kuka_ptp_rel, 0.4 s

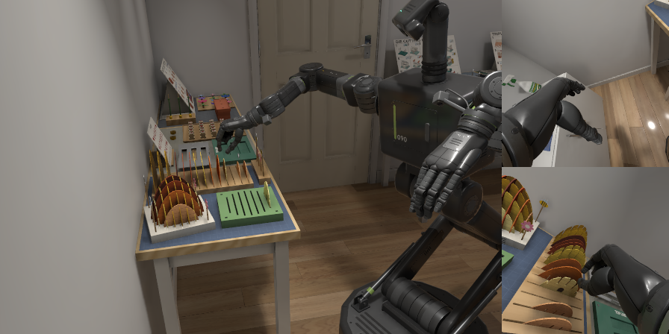R joints 73 95 -73 125 27 -57 80, 478 -478 116, 36 -17 -92, 82 -40 40, 3, tips 15 34 124, 16 60 125, 7 43 74, -10 40 66, -21 39 60. L joints 107 81 -65 134 85 -91 53, 383 300 231, 0 0 -100, -100 0 0, 96, tips 15 12 123, 21 -106 124, 4 -106 125, -13 -107 122, -28 -104 102. Torso joints 192. Base. Camera 1027 755 629, -43 -81 -40, -87 49 -5

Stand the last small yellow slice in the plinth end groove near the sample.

R: PTP_REL {A1 0.02, A2 -0.42, A3 0.15, A4 -0.05, A5 0.01, A6 -0.41, A7 -0.03}
R: GRIP(3.5)
